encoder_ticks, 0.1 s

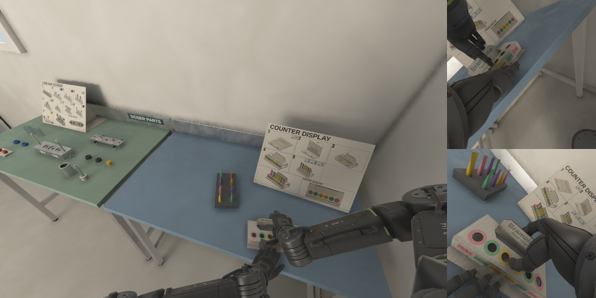R joints 63 62 -119 125 -4 -74 119, 385 -266 50, 13 -4 -99, 94 -32 13, 53, tips 14 12 103, 20 77 106, 5 78 105, -8 33 55, -18 33 50. L joints 29 2 -93 91 4 -59 54, 262 -194 -8, -9 -8 -99, -67 74 0, 25, tips 46 -87 62, 23 -121 81, 4 -129 85, -15 -122 81, -33 -103 71. Torso joints 861. Base. Camera 134 -19 691, 74 -17 -65, -22 -98 0
2761,2758,689,3474,2003,1205,3404,53,14,12,103,20,77,106,5,78,105,-8,33,55,-18,33,50,2374,2070,995,3088,2093,1380,2662,25,46,-87,62,23,-121,81,4,-129,85,-15,-122,81,-33,-103,71,861,0,0,2048

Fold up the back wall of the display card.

2754,2752,689,3462,1999,1212,3409,53,14,10,105,20,74,106,5,77,105,-8,34,54,-17,33,49,2379,2058,998,3066,2131,1367,2649,10,46,-87,62,22,-121,81,1,-110,101,-15,-121,83,-34,-104,71,860,0,0,2048
